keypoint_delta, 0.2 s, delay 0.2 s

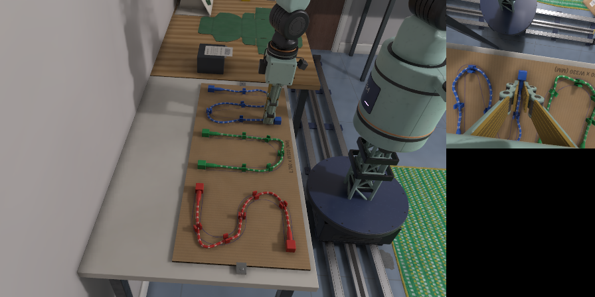R 188 730 920, -3 100 -1, -4 -1 -100, 11. Camera 757, 3 70 72, 100 -4 0

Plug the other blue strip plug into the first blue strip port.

R521501501507499491508500513
